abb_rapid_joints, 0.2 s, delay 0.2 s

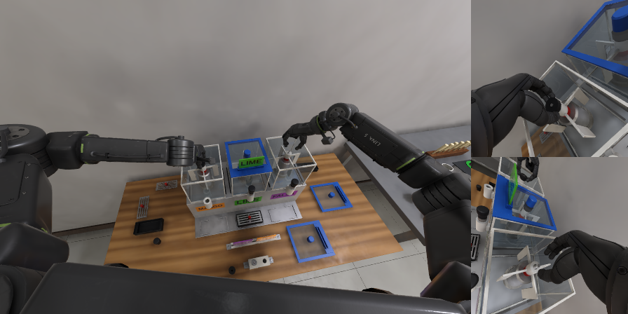R joints 63 46 -65 84 -88 62 144, 572 -183 376, -1 1 -100, 44 90 0, 28, tips 13 19 105, 20 60 106, 6 60 105, -8 34 55, -18 33 50. L joints 84 51 -108 123 36 -71 93, 481 166 348, 0 -1 -100, -100 -9 0, 25, tips 11 -21 104, 20 -58 105, 5 -58 105, -8 -34 55, -18 -33 50. Torso joints 910. Base. Head 5 52. Camera 129 6 848, 61 5 -79, 8 -100 0
T_ROB_R: MoveAbsJ [62.7,46.4,-64.7,84.2,-87.6,61.5,144.5], vmax, fine, tool0;
T_ROB_R: g_MoveTo 28.4;
T_ROB_R: Set_thumb [12.8,18.9,104.5];
T_ROB_R: Set_index [19.7,60.3,105.5];
T_ROB_R: Set_middle [5.7,59.6,105.3];
T_ROB_R: Set_ring [-8.5,33.6,55.5];
T_ROB_R: Set_little [-17.7,33.2,50.1];
T_ROB_L: MoveAbsJ [84.4,51.1,-107.8,123.5,35.7,-71.0,92.7], vmax, fine, tool0;
T_ROB_L: g_MoveTo 24.6;
T_ROB_L: Set_thumb [10.7,-21.1,104.4];
T_ROB_L: Set_index [19.7,-58.3,105.3];
T_ROB_L: Set_middle [5.4,-58.3,105.1];
T_ROB_L: Set_ring [-7.9,-34.0,55.2];
T_ROB_L: Set_little [-17.8,-33.0,50.1];
Set_torso [910.4];
Set_base [0.0,0.0,0.0];
Set_head [4.5,51.8];

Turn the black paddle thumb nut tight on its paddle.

T_ROB_R: MoveAbsJ [62.8,46.5,-64.6,84.2,-87.4,61.7,144.4], vmax, fine, tool0;
T_ROB_R: g_MoveTo 28.3;
T_ROB_R: Set_thumb [13.4,19.1,104.5];
T_ROB_R: Set_middle [5.7,59.6,105.2];
T_ROB_R: Set_little [-18.2,33.2,49.4];
T_ROB_L: MoveAbsJ [94.9,57.2,-118.9,117.4,56.2,-34.7,39.3], vmax, fine, tool0;
T_ROB_L: g_MoveTo 7.0;
T_ROB_L: Set_thumb [16.7,-52.0,91.8];
T_ROB_L: Set_index [17.7,-42.5,100.7];
T_ROB_L: Set_middle [4.7,-44.2,99.7];
T_ROB_L: Set_ring [-7.9,-34.0,51.9];
T_ROB_L: Set_little [-16.9,-33.1,46.6];
Set_torso [908.6];
